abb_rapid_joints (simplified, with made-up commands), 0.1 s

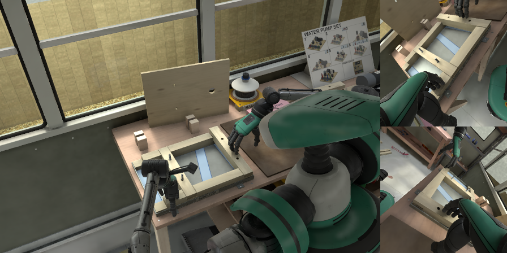R joints 92 72 -76 124 105 -62 -24, 427 -147 71, 0 0 -100, 29 96 0, 75, tips 15 2 124, 21 91 126, 4 92 125, -13 92 121, -28 93 108. L joints 94 80 -75 127 96 -74 9, 406 226 68, -26 9 -96, -74 63 26, 79, tips 15 1 125, 21 -95 126, 4 -93 124, -13 -95 121, -28 -95 107. Torso joints 187. Base. Camera -221 646 950, 62 -50 -60, -66 -75 -6
T_ROB_R: MoveAbsJ [92.3,71.7,-75.6,123.8,105.1,-61.8,-24.0], v10, fine, tool0;
T_ROB_R: g_MoveTo 74.8;
T_ROB_R: Set_thumb [14.9,1.7,124.1];
T_ROB_R: Set_index [21.4,91.2,125.6];
T_ROB_R: Set_middle [3.6,91.7,125.4];
T_ROB_R: Set_ring [-12.6,92.2,121.2];
T_ROB_R: Set_little [-27.8,93.3,107.7];
T_ROB_L: MoveAbsJ [94.5,80.1,-75.3,126.8,96.4,-74.4,8.8], v10, fine, tool0;
T_ROB_L: g_MoveTo 79.4;
T_ROB_L: Set_thumb [15.1,0.8,124.6];
T_ROB_L: Set_index [20.9,-94.5,125.6];
T_ROB_L: Set_middle [3.6,-92.6,124.2];
T_ROB_L: Set_ring [-12.5,-94.8,121.4];
T_ROB_L: Set_little [-27.5,-94.6,107.2];
Set_torso [187.3];
Set_base [0.0,0.0,0.0];

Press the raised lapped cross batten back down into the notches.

T_ROB_R: MoveAbsJ [91.9,71.5,-75.7,123.2,105.0,-61.4,-24.6], v40, fine, tool0;
T_ROB_R: g_MoveTo 74.9;
T_ROB_R: Set_thumb [14.9,1.5,124.1];
T_ROB_R: Set_index [21.4,91.4,125.6];
T_ROB_R: Set_middle [3.8,91.5,125.6];
T_ROB_R: Set_ring [-12.6,92.3,121.2];
T_ROB_R: Set_little [-28.0,94.0,107.3];
T_ROB_L: MoveAbsJ [92.7,81.6,-76.4,127.9,95.1,-72.7,8.2], v80, fine, tool0;
T_ROB_L: g_MoveTo 80.0;
T_ROB_L: Set_thumb [15.2,1.6,124.4];
T_ROB_L: Set_index [20.9,-94.0,125.6];
T_ROB_L: Set_middle [3.9,-93.8,125.6];
T_ROB_L: Set_ring [-12.5,-94.7,121.4];
T_ROB_L: Set_little [-27.1,-95.3,107.2];
Set_base [-0.2,0.1,0.0];
